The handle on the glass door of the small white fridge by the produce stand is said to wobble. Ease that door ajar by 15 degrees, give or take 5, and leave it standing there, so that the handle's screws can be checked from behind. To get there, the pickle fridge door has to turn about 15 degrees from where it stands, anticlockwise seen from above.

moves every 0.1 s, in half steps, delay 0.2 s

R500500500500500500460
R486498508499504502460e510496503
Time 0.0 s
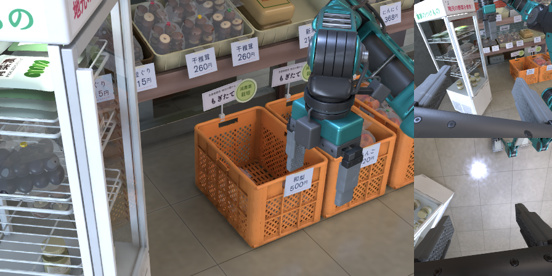C534 R541643433500600500559500419094e559606502 L572637338459507591586535536094e645686299

R465494522499510506460e520496509
R443490537498514512500e522510517
R423486551496520516465e532502516
R412482558496524516500e538490514
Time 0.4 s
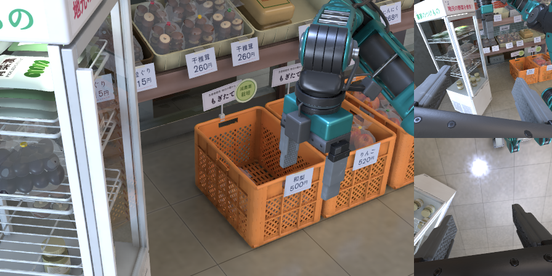C534 R536642436497600499554501416081e561605503 L572637338459507591586535536094e645686299

R410480562497524517500e526490507
R409480559497524517500e513498505
R408480561496524519500
R410480562496522519500
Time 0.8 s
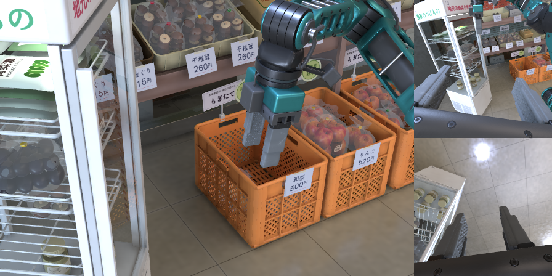C534 R517639448485599497539503408050e567605506 L572637338459507591586535536094e645686299

R410480562499522518500
R409482559499524518500
R408482558496526519500
R405484559495526520500
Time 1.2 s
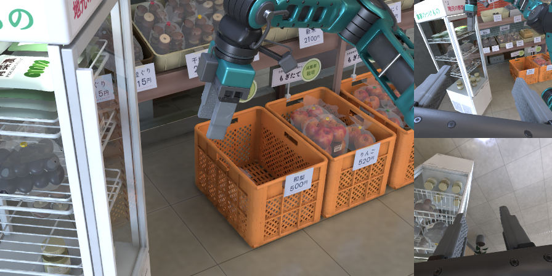C534 R497634462473596499522505403050e567606506 L572637338459507591586535536094e645686299

R406486557495526520500
R409488552496526519500
R415494546496524519500
R429498536497520517500
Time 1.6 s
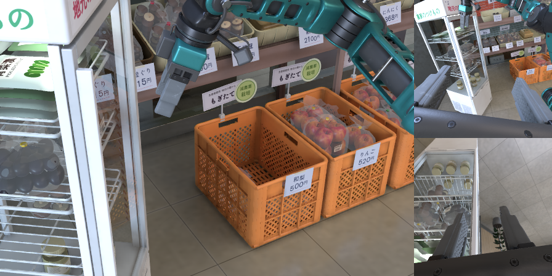C534 R477631474460592502502503400050e562607504 L572637338459507591586535536094e645686299

R448498523498516512500
R467498514498510508500
hold
hold
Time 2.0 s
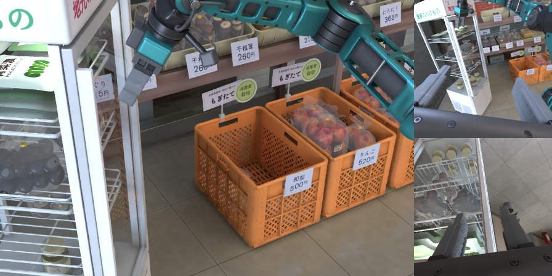C534 R463631481452587506488500401050e556607501 L572637338459507591586535536094e645686299

R499500497
hold
R494502499
R476510502
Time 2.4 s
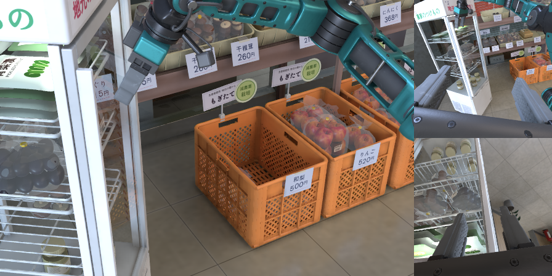C534 R463631482451587506487500401050e556607500 L572637338459507591586535536094e645686299

R457518503500500500492
R446524502
R443522503502500501478
R454518504
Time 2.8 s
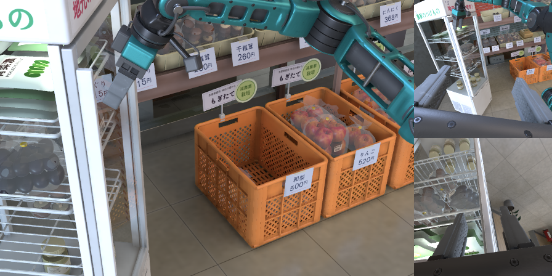C534 R456633482451587506487500401050e553606498 L572637338459507591586535536094e645686299

R466512504
R483504502499500502500
R496500500
hold
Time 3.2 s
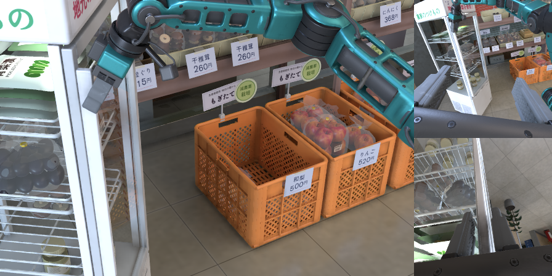C534 R447637483451587507487500401028e546603491 L572637338459507591586535536094e645686299

R500500500500500500472
hold
hold
hold
hold
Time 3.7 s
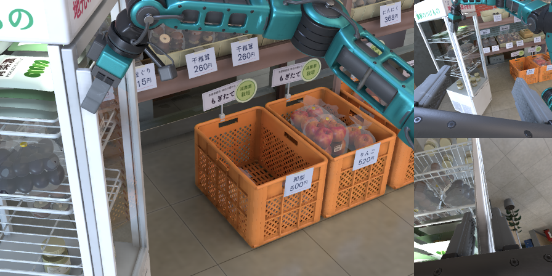C534 R447637483450587507487500401026e546603490 L572637338459507591586535536094e645686299

hold
hold
hold
R507500499500498500500
R516500500500494500500
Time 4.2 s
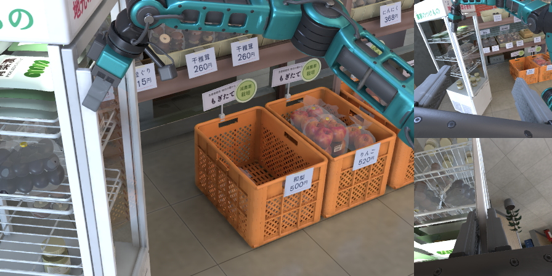C534 R447637483450587507487500401016e546603490 L572637338459507591586535536094e644686299

R534500501500490500500
R550500501500486500500
R566500500498482499500
R556500502498486499500e532544541
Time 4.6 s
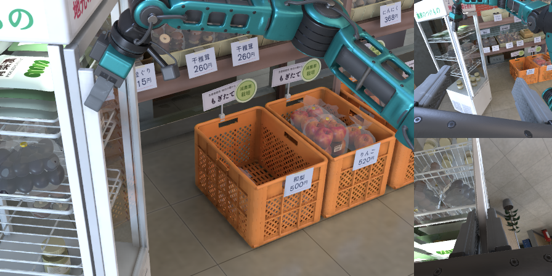C534 R449637483450586505490500400016e548604493 L571637338459507591587535536094e644686299

R548498504498488499500e539520533
R555498504499486497500e545506530
R556500506499486497500e547500526
R549500507499486497500e543496522
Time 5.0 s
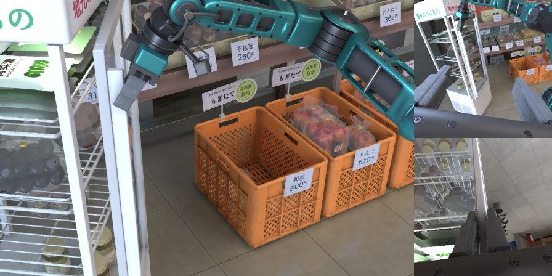C534 R462637483449586499503500400016e556612502 L572637338459507591586535536094e644686299

R538500505499490497500
R528500504499494497500
R515500502
hold
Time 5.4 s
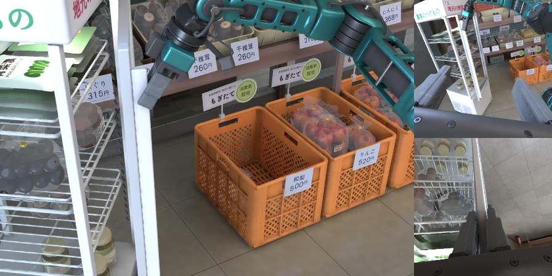C534 R471637484449586494513500401016e566612508 L572637338459507591586535536094e645686299

hold
R503500499499502497520
hold
R502500501
R499500502501500498500
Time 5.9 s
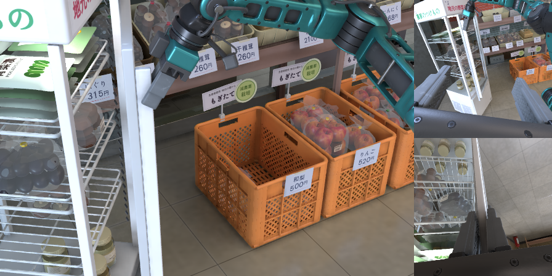C534 R472637484449586493514500401019e567611508 L572637338459507591586535536094e645686299

R502500501501500498540
R517492503500500500540
R539482504500500500535
R560474508
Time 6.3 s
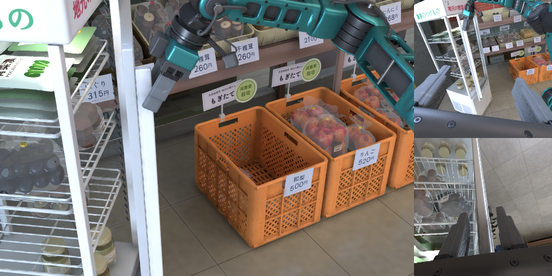C534 R472637484450587493513500401045e567611508 L572637338459507591586535536094e645686299

R570470510
R567472508
R558476507
R537484504
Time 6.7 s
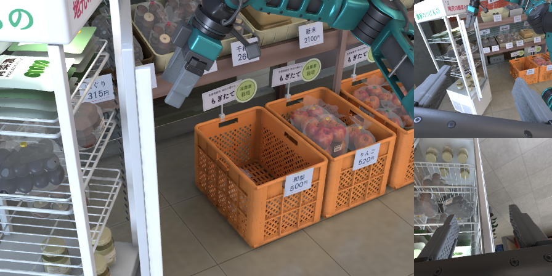C534 R484632486450586493513500401080e578608511 L572637338459507591586535536094e645686299

hold
R500500500
hold
hold
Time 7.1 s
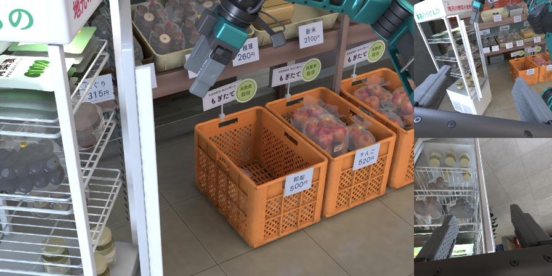C534 R492628487450586493513500401080e585606512 L572637338459507591586535536094e645686299

R500500500
hold
hold
hold
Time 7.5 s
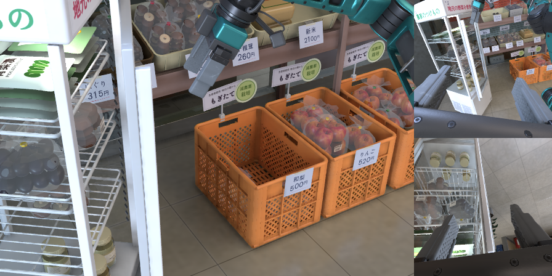C534 R492628487450587493513500401080e585606512 L572637338459507591586535536094e645686299

hold
hold
hold
hold
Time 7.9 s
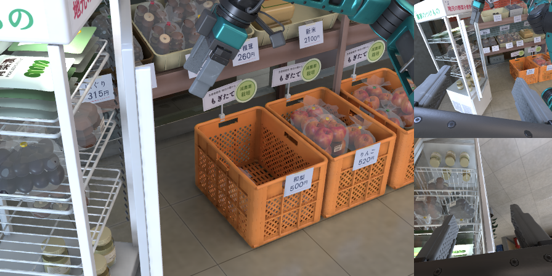C534 R492628487450587493513500401080e585606512 L572637338459507591586535536094e645686299

done
